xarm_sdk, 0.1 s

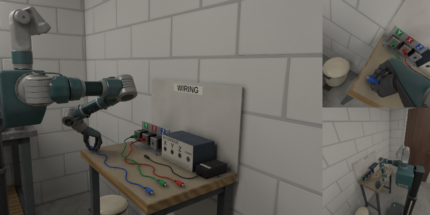R 377 69 21, 8 13 -99, 99 -10 7, 11, tips 16 34 124, 21 60 126, 4 60 125, -12 56 122, -28 56 109. Base. Camera -240 -1167 459, 66 74 -16, 75 -66 1
arm.set_servo_cartesian([376.6, 69.1, 20.8, 176.2, -7.7, 84.5])
arm.set_gripper_position(100)
arm.move_thumb(15.7, 33.6, 124.0)
arm.move_index(20.9, 60.1, 125.7)
arm.move_middle(4.2, 59.9, 125.3)
arm.move_ring(-12.3, 55.6, 122.4)
arm.move_little(-28.0, 56.3, 108.8)
base.move(0.0, 0.0, 0.0)

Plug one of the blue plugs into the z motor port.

arm.set_servo_cartesian([379.1, 62.2, 37.6, 176.3, -7.7, 81.5])
arm.set_gripper_position(0)
arm.move_thumb(17.4, 56.0, 115.5)
arm.move_index(20.2, 46.3, 120.8)
arm.move_middle(4.7, 53.3, 122.6)
arm.move_ring(-12.1, 53.4, 121.9)
arm.move_little(-27.9, 56.2, 108.9)
base.move(0.1, -0.1, 0.0)
